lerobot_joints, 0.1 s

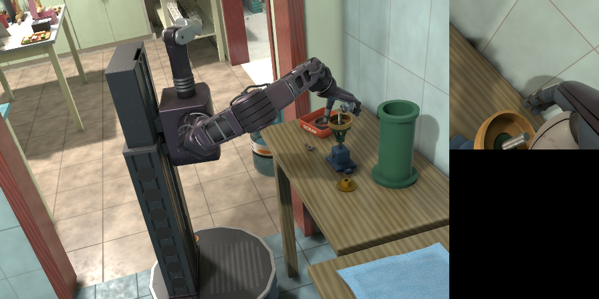R joints 138 44 -122 110 95 -57 49, 503 -122 171, 0 0 -100, 96 27 0, 81, tips 13 -10 103, 20 89 104, 5 90 105, -8 35 55, -18 32 50. Torso joints 443. Base. Camera 205 -1309 856, -4 85 -53, 99 -4 -15
{"j1.pos": 137.7, "j2.pos": 43.9, "j3.pos": -121.5, "j4.pos": 110.2, "j5.pos": 94.8, "j6.pos": -57.1, "j7.pos": 48.9, "grip.pos": 100, "thumb_x.pos": 12.8, "thumb_y.pos": -10.2, "thumb_z.pos": 103.4, "index_x.pos": 20.5, "index_y.pos": 88.9, "index_z.pos": 104.2, "middle_x.pos": 5.1, "middle_y.pos": 90.0, "middle_z.pos": 105.1, "ring_x.pos": -8.3, "ring_y.pos": 34.8, "ring_z.pos": 54.9, "little_x.pos": -17.7, "little_y.pos": 32.4, "little_z.pos": 49.8, "t1.pos": 443.4, "forward.pos": 0.0, "left.pos": 0.0, "turn_left.pos": 0.0}

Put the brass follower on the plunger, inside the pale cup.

{"j1.pos": 140.1, "j2.pos": 44.6, "j3.pos": -119.3, "j4.pos": 106.6, "j5.pos": 99.4, "j6.pos": -61.5, "j7.pos": 44.6, "grip.pos": 100, "thumb_x.pos": 12.9, "thumb_y.pos": -10.2, "thumb_z.pos": 102.8, "index_x.pos": 20.4, "index_y.pos": 88.8, "index_z.pos": 104.2, "middle_x.pos": 5.0, "middle_y.pos": 90.2, "middle_z.pos": 105.0, "ring_x.pos": -8.3, "ring_y.pos": 34.7, "ring_z.pos": 55.2, "little_x.pos": -18.1, "little_y.pos": 32.5, "little_z.pos": 49.2, "t1.pos": 443.3, "forward.pos": 0.0, "left.pos": 0.0, "turn_left.pos": 0.0}
